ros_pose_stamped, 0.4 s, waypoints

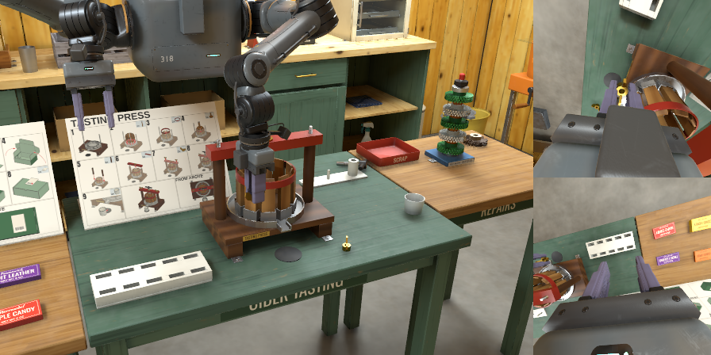R 507 -299 1150, 35 -1 -94, 0 -100 1, 47. L 554 26 955, 1 0 -100, -99 -17 -1, 20. Base. Camera 1601 -339 1518, -85 32 -42, 35 94 1
right_pose: {position: {x: 0.5072, y: -0.2993, z: 1.1502}, orientation: {x: 0.985, y: 0.001, z: 0.175, w: 0.003}}
right_gripper: {position: 0.0471}
left_pose: {position: {x: 0.5545, y: 0.0262, z: 0.9547}, orientation: {x: -0.764, y: 0.646, z: -0.004, w: 0.005}}
left_gripper: {position: 0.0199}
base: {forward: 0.0000, left: 0.0000, turn_left: 0.000}

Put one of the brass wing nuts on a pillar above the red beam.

right_pose: {position: {x: 0.5070, y: -0.2994, z: 1.1496}, orientation: {x: 0.985, y: 0.001, z: 0.175, w: 0.003}}
left_pose: {position: {x: 0.4908, y: 0.0000, z: 1.0545}, orientation: {x: -0.776, y: 0.631, z: 0.001, w: 0.003}}
left_gripper: {position: 0.0000}
base: {forward: -0.0001, left: 0.0000, turn_left: 0.000}
